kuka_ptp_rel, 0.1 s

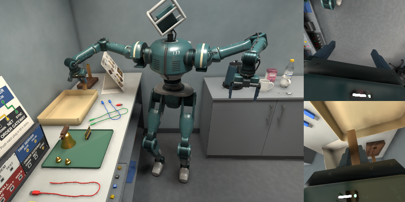R joints 60 108 -75 90 -93 105 -29, 153 -647 155, -50 -4 -87, 18 -98 -5, 25. L joints 34 113 -30 119 110 -86 16, 295 454 236, 0 0 -100, 0 100 0, 110. Torso joints 380. Base. Camera 1318 325 750, -82 -30 -49, -32 95 -4

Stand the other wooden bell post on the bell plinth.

R: PTP_REL {A1 -0.96, A2 0.90, A3 -1.68, A4 -2.57, A5 -1.74, A6 -0.82, A7 -3.23}
R: GRIP(0.3)
L: PTP_REL {A1 0.07, A2 0.07, A3 0.09, A4 -0.05, A5 0.13, A6 -0.12, A7 -0.07}
SET_torso({t1 -1.1})
